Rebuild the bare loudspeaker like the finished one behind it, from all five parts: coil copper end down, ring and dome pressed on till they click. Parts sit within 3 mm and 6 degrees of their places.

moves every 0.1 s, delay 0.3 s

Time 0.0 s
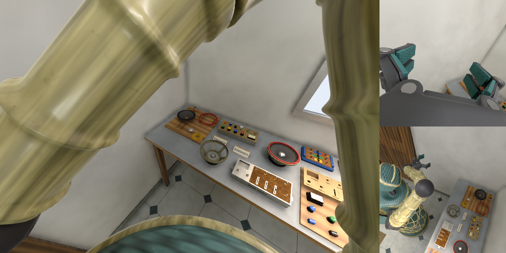C540 R421544312460507591591505540112e536474299

hold
Re499495493
Re498487481
Re497481473
Re496481470
Re496482470
R501500501e496483469
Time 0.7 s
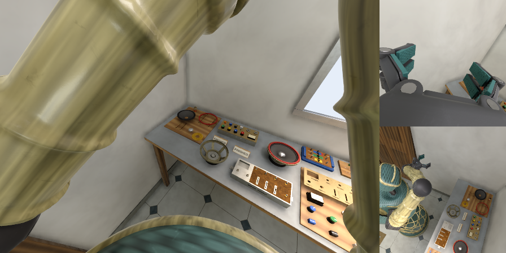C540 R421544312460507591591505540112e536472295

Re495484469
Re495486472
hold
hold
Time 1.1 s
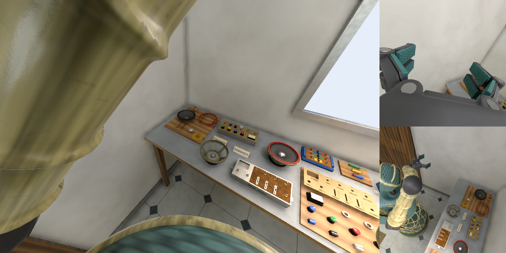C540 R421544312459507591591505540112e534464282

hold
hold
hold
B499500501
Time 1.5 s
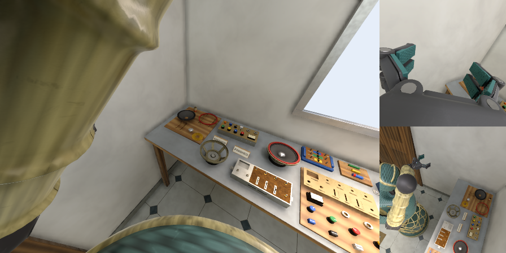C540 R421544312459507591591505540112e533461275

B497500508
B493500520
B489500533
B485499544
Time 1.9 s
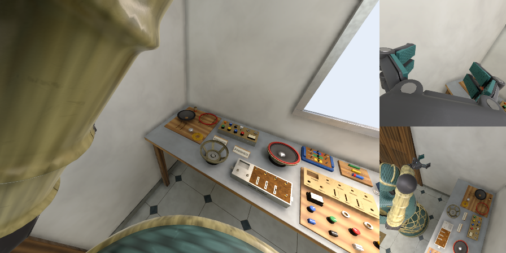C540 R421544312459507591591505540112e533461275

R499500499 B482499554
R499500499 B478499562
B475498570
R499499498 B474498575
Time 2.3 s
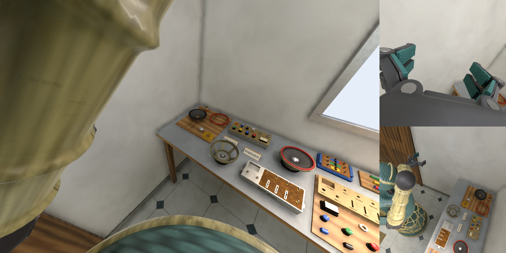C540 R421544312459507591591505540112e534461275

B473498576
B473498576
B474498575
B475498572
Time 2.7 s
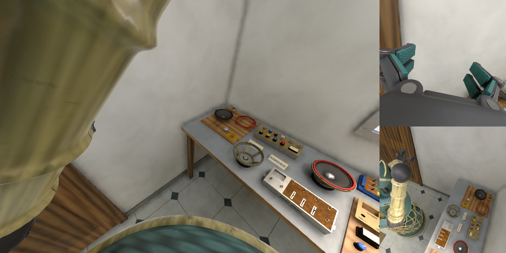C540 R421544311459507591591505540112e535461276

B476498566
B479499558
B483499548
B487499539
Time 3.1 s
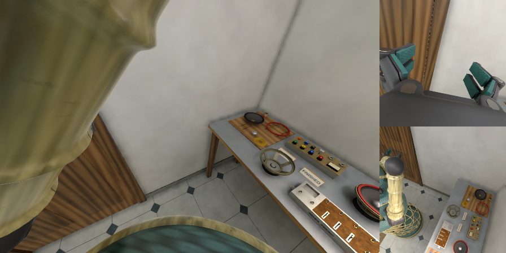C540 R421544311460507591591505540112e534461275

R501501502 B490499528
B495499515
R501500501
hold
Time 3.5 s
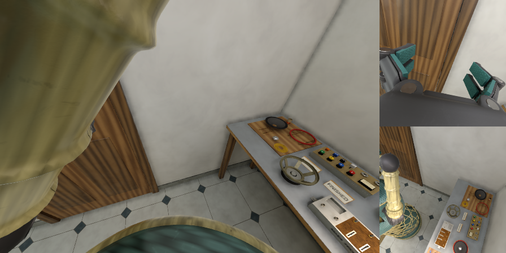C540 R421544311460507591591505540112e533461275

R501500501
hold
hold
hold
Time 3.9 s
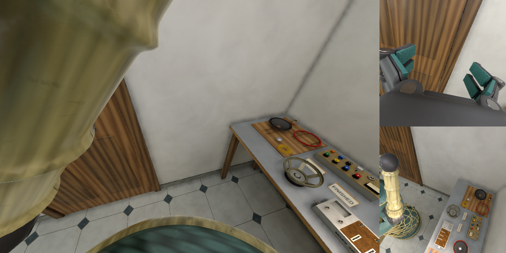C540 R421544312459507591591505540112e532461275

hold
B500500500
R501499501
R503497503
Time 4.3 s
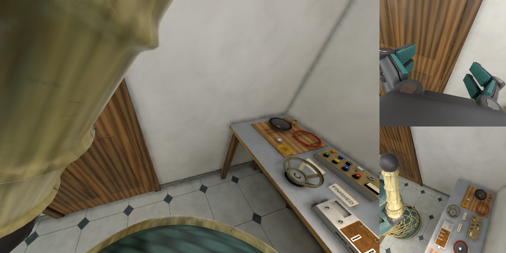C540 R421544312459507591591505540112e533461275

R505495506500501500500
R508493509500502501500
R510492511500502501500e515501507
R512490514499502501500e519502510
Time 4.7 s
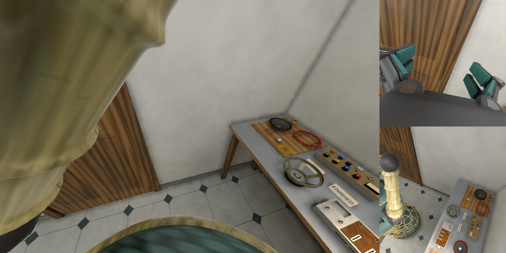C540 R422543313460507591591505540112e534460275

R515488517499503501500e521502509
R518487519499504501500e523502509
R520487520499504501500e527503510
R523487523499504501500e530503510
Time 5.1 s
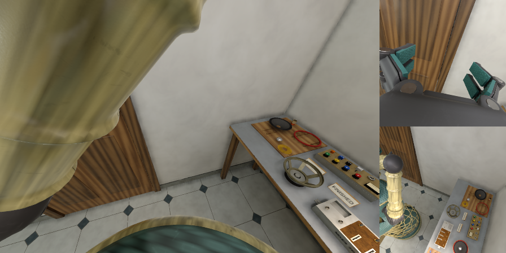C540 R426539318462507592593506537112e540461278

R527486526499505501500e532505510
R530486528499505501500e535506511
R532488529498506501500e537508511
R536490531497506501500e539510512
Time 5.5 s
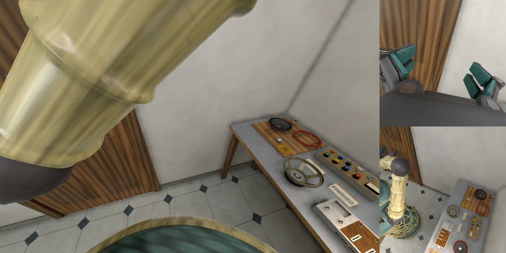C540 R436534328468508594595508531112e551462282

R539491533497506501500e542512511
R543492534497507501500e543514511
R546495535497507501500e544516510
R548498535497507501500e545518509
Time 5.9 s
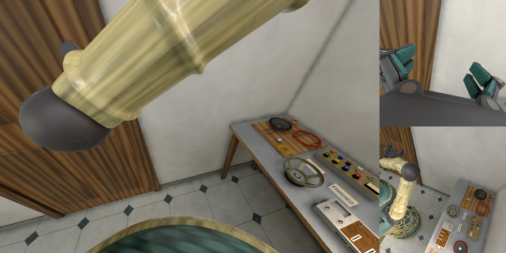C540 R451529341476511596597510523112e568465287

R551502535496508501500e546520509
R554505534495508500500e546523507
R556508534495508500500e547524505
R557512532494508500500e546526504
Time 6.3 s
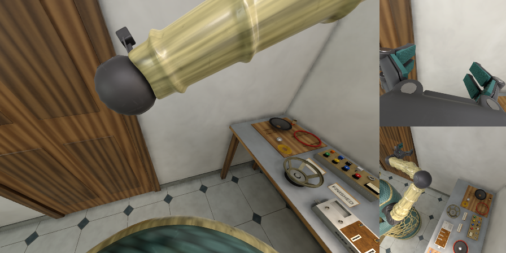C540 R471527356486516598598513513112e588472291

R559516531494508500500e546528503
R560519529494508500500e545529500
R561522526493508500500e544530498
R561526523493508500500e543532496
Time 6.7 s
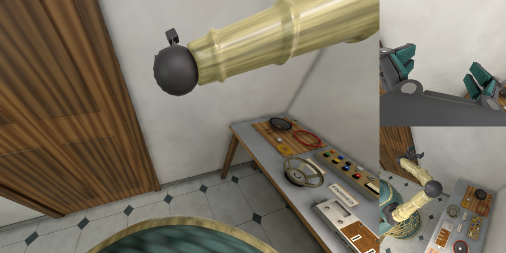C540 R495531370497524597599513500112e608483294

R560529521493507500500e541532494
R559531518492507500500e539532492
R559533515492507499500e537532491
R557535512492507499500e535533490
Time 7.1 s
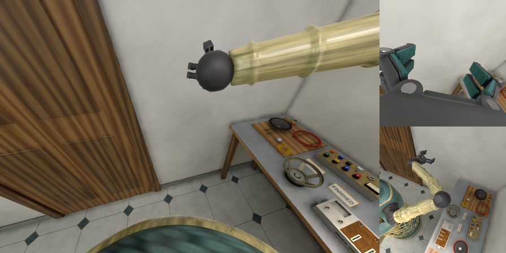C540 R522542382507533594598513488112e628496293

R555536509492506500500e533532488
R552537506492506500500e532531486
R550537503492506500500e528529485
R547537500492505499500e525528485
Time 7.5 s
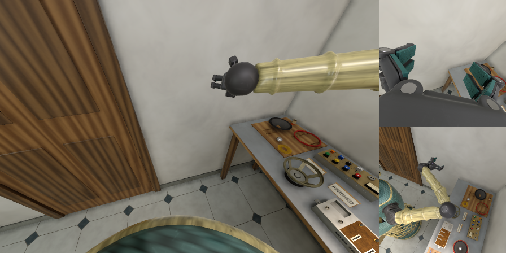C540 R548557388516544588597510477112e644510289

R544535498493504499500e523526484
R541535497493504500500e521525484
R538533496493504500500e519522484
R534531494494504500500e516521486
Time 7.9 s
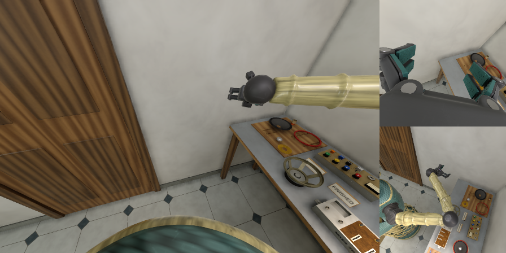C540 R569573389523554581595506469112e657524283

R530528493495504500500e514520487
R527526493495503500500e512518487
R524523493495502500500e510515488
R520520494496502500500e508512490
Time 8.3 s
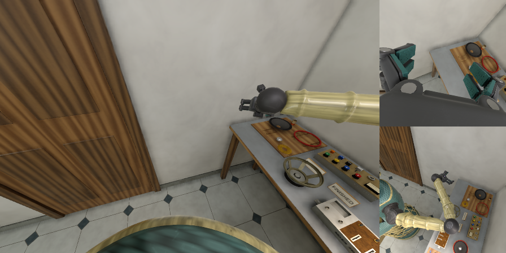C540 R586587387527562574593504463112e666534276

R516516494497502500500e506510492
R512513495497502500500e505508494
R509509496e504507495
R505506498498500500500
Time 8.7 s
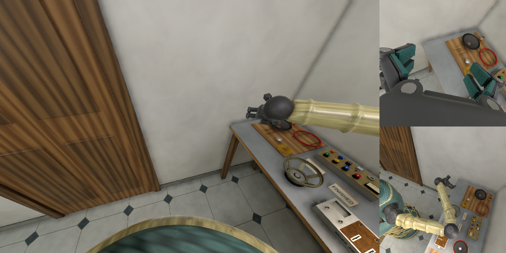C540 R596597384529566569592501460112e670541270

R502503499499500500500
hold
hold
hold
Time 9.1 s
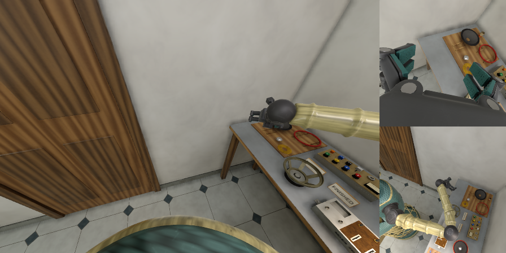C540 R599601383530568567591500459112e672544268

hold
R505501503
R511503507
R521506514500501500500
R530509520499502500500
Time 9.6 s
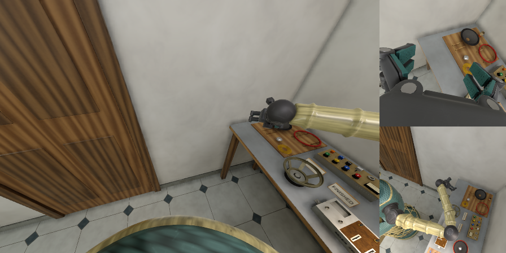C540 R599601383530568567591500459112e672544268

R538513524499502500500
R542514527
R545514529500502500500
R546514529
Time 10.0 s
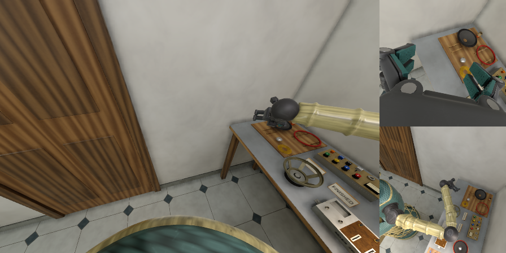C540 R610604390531569565590500457112e674546266

R545515529500502500500
R545515529500502500460e500512506
R545515529500502500460
R546515529500502500460
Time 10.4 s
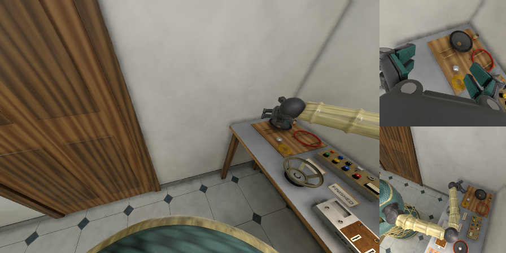C540 R630611402533569564589500455112e675549265

R545514529500502500466
R545514529500502500500
R545515529500502500500
R545515529499502500500
